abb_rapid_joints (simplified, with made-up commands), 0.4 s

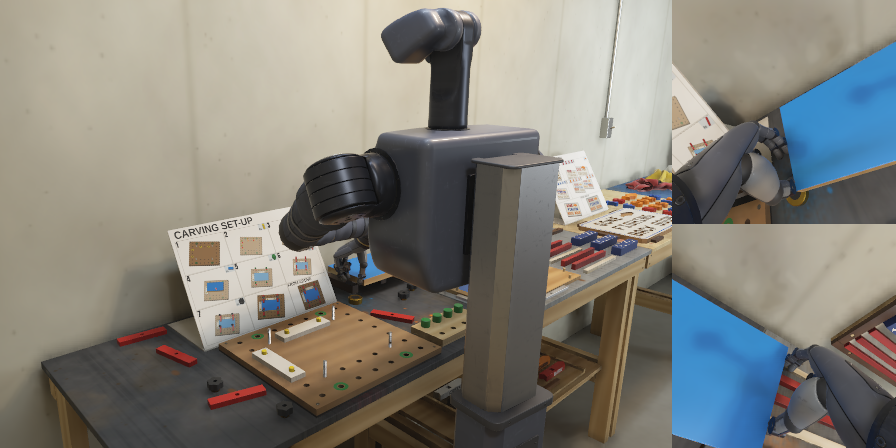R joints 58 60 -76 74 72 -37 17, 624 -424 46, -2 6 -100, 100 3 -1, 80, tips 12 0 125, 22 96 125, 7 95 125, -10 40 66, -21 40 59. L joints 62 -12 -88 63 25 -85 98, 550 -153 43, 0 -6 -100, -96 -29 1, 34, tips 14 -22 124, 24 -71 125, 6 -71 126, -10 -40 66, -21 -39 60. Torso joints 790. Base. Camera -695 762 628, 79 -55 -26, -57 -82 0
T_ROB_R: MoveAbsJ [58.3,60.0,-75.7,73.5,71.6,-36.6,17.3], v10, fine, tool0;
T_ROB_R: g_MoveTo 80.5;
T_ROB_R: Set_thumb [12.0,-0.3,124.8];
T_ROB_R: Set_index [22.3,95.9,124.9];
T_ROB_R: Set_middle [6.6,94.5,125.2];
T_ROB_R: Set_ring [-10.2,39.9,65.7];
T_ROB_R: Set_little [-21.4,39.6,58.9];
T_ROB_L: MoveAbsJ [61.7,-11.9,-88.4,63.4,25.2,-84.6,97.7], v10, fine, tool0;
T_ROB_L: g_MoveTo 34.0;
T_ROB_L: Set_thumb [14.3,-22.0,124.2];
T_ROB_L: Set_index [24.2,-71.1,125.1];
T_ROB_L: Set_middle [6.2,-71.0,125.6];
T_ROB_L: Set_ring [-9.7,-40.5,66.3];
T_ROB_L: Set_little [-21.5,-38.8,60.0];
Set_torso [789.6];
Set_base [0.0,0.0,0.0];

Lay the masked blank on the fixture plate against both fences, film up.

T_ROB_R: MoveAbsJ [58.2,60.0,-75.8,74.8,71.2,-36.4,18.3], v200, fine, tool0;
T_ROB_R: g_MoveTo 73.9;
T_ROB_R: Set_thumb [14.7,3.0,125.0];
T_ROB_R: Set_index [23.4,92.6,126.0];
T_ROB_R: Set_middle [6.6,93.3,125.2];
T_ROB_R: Set_ring [-10.1,39.8,60.4];
T_ROB_R: Set_little [-20.4,40.6,54.7];
T_ROB_L: MoveAbsJ [61.9,-12.4,-88.3,63.4,25.1,-84.3,97.8], v300, fine, tool0;
T_ROB_L: g_MoveTo 33.4;
T_ROB_L: Set_thumb [23.5,-23.2,124.9];
T_ROB_L: Set_index [26.4,-72.1,126.1];
T_ROB_L: Set_middle [6.1,-71.0,125.7];
T_ROB_L: Set_little [-20.9,-38.8,59.5];
Set_base [-77.4,0.0,0.1];
